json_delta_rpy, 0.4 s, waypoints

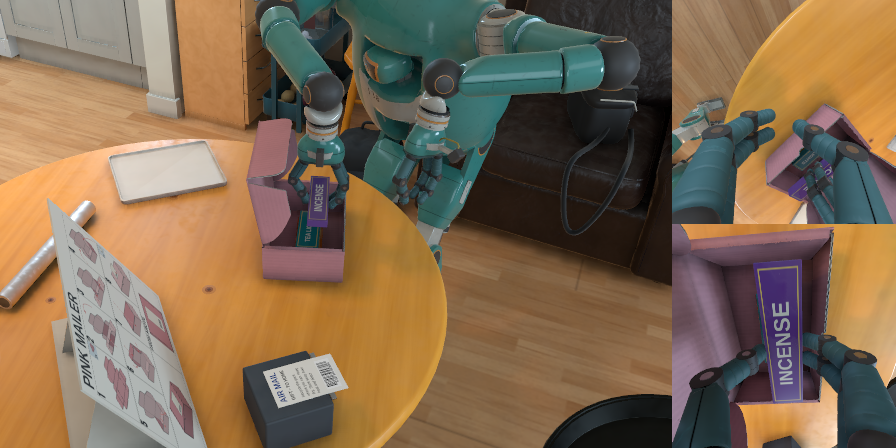R 546 116 113, 1 -1 -100, -60 80 -1, 34, tips 0 -26 145, 12 25 146, -12 26 146. L 472 284 160, 20 -3 -98, 96 -18 21, 19, tips 0 18 145, 12 -17 147, -12 -17 147. Base. Camera 1496 880 970, -64 -48 -60, -63 78 4

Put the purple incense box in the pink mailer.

{"right": {"position": {"x": 14.7, "y": -10.5, "z": -51.1}, "grip": 0.15, "thumb": {"thumb_x": 0.0, "thumb_y": 15.4, "thumb_z": -4.9}, "index": {"index_x": 0.0, "index_y": -12.4, "index_z": -3.1}, "middle": {"middle_x": 0.0, "middle_y": -13.6, "middle_z": -3.9}}, "left": {"thumb": {"thumb_x": 0.0, "thumb_y": -0.3, "thumb_z": 0.0}, "index": {"index_x": 0.0, "index_y": -0.6, "index_z": -0.2}, "middle": {"middle_x": 0.0, "middle_y": -0.1, "middle_z": -0.1}}, "base": {"forward": 0.0, "left": 0.2, "turn_left": 0.0}}
